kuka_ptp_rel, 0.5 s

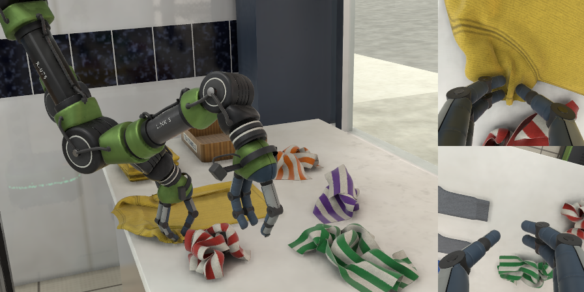R joints 46 21 97 -17 -82 -157, 445 -642 212, 0 0 -100, -31 95 0, 30, tips 0 -24 146, 12 23 147, -12 23 147. L joints -64 25 58 -40 -78 -95, 384 -237 19, 0 0 -100, 97 26 0, 13, tips 0 15 145, 12 -15 146, -12 -15 146. Torso joints 721. Base. Camera 137 -1485 644, 27 91 -30, 95 -30 -5

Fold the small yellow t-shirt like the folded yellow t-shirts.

R: GRIP(29.7)
L: PTP_REL {A1 0.07, A2 -0.01, A3 0.12, A4 0.03, A5 -0.05, A6 -0.13}
L: GRIP(0.3)
L: SET_thumb({thumb_x 0.0, thumb_y -6.7, thumb_z 0.1})
L: SET_index({index_x 0.0, index_y 6.2, index_z 0.2})
L: SET_middle({middle_x 0.0, middle_y 7.2, middle_z 0.1})
